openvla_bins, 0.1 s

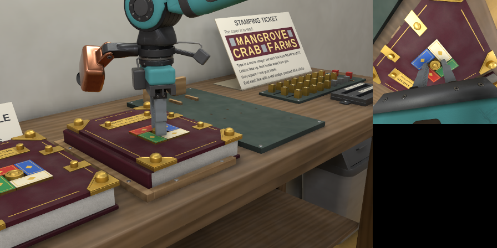R -53 3 807, 1 95 33, 24 31 -92, 33. Base. Camera 315, -1 -95 -32

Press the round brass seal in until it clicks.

128 125 127 128 128 128 92 128 128 128
